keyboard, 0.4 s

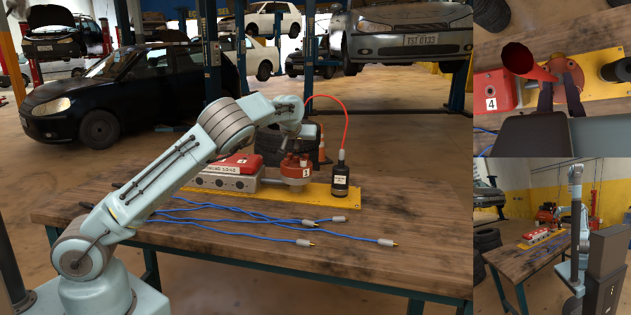R 181 335 1080, 22 71 66, 95 0 -32, 16. Base. Camera 529, -2 33 94, 100 5 0

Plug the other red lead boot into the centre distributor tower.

> f7 w1 k2 j1 x16
